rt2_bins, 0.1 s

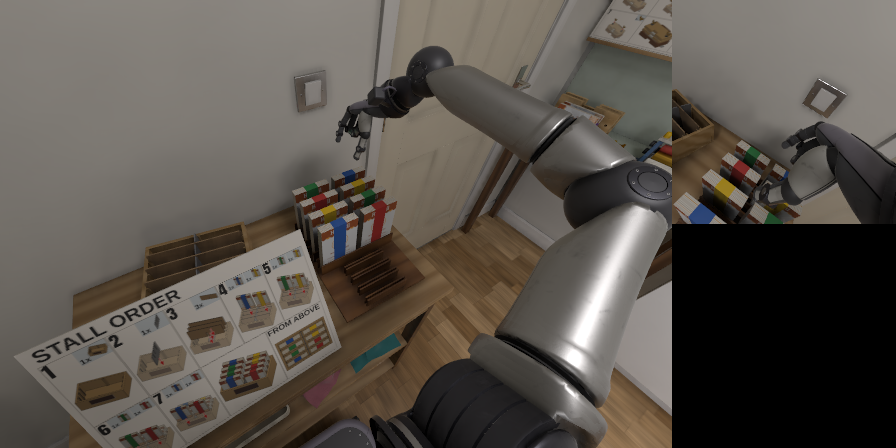R 543 -299 332, -1 40 -92, 100 2 0, 40, tips 13 4 105, 13 76 106, 5 37 62, -8 34 55. Base. Head -29 49. Camera 120 -40 650, 58 -32 -75, -48 -88 0

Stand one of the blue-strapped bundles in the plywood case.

0 121 134 114 127 128 127 172 128 132 128 128 125 128 128 128 128 128 128 128 128 128 128 128 128
